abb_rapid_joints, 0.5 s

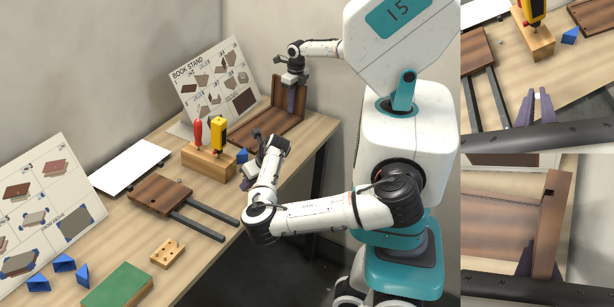R joints 78 72 -101 45 104 -72 -4, 398 -691 838, 0 0 -100, -44 -90 0, 17. L joints 66 5 -87 96 42 -75 55, 459 -128 872, 40 -30 -87, -61 -79 -1, 13. Torso joints 389. Base. Camera 182 1137 1947, 20 -78 -59, -97 -25 0
T_ROB_R: MoveAbsJ [77.9,72.4,-100.9,44.5,103.7,-71.7,-3.7], vmax, fine, tool0;
T_ROB_R: g_MoveTo 17.2;
T_ROB_L: MoveAbsJ [66.3,5.1,-87.2,95.7,42.4,-74.9,54.6], vmax, fine, tool0;
T_ROB_L: g_MoveTo 12.6;
Set_torso [388.7];
Set_base [0.0,0.0,0.0];

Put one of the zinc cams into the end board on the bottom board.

T_ROB_R: MoveAbsJ [81.1,74.2,-100.0,47.4,100.6,-74.3,-1.9], vmax, fine, tool0;
T_ROB_R: g_MoveTo 26.9;
T_ROB_L: MoveAbsJ [66.2,5.1,-87.3,95.7,42.3,-74.8,54.6], vmax, fine, tool0;
T_ROB_L: g_MoveTo 0.0;
Set_base [0.1,-0.2,0.0];
